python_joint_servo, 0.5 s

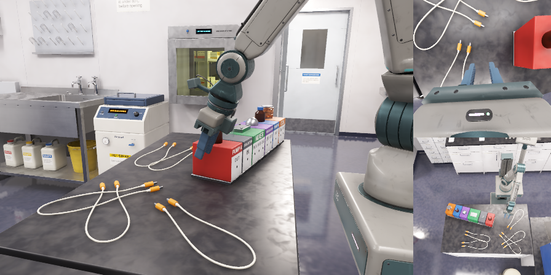R joints -46 18 -48 130 11 17 5, 500 -13 995, 36 -16 -92, -23 -97 8, 32. Torso joints 544. Base. Camera 319 667 1203, 24 -94 -24, -97 -25 1
arm.servo_j([-0.806, 0.311, -0.835, 2.273, 0.186, 0.296, 0.089])
arm.gripper.move(0.032)
torso.move(0.544)
base.move(0.000, 0.000, 0.000)

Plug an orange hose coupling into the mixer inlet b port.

arm.servo_j([-1.013, 0.614, -0.887, 2.287, 0.416, -0.084, 0.393])
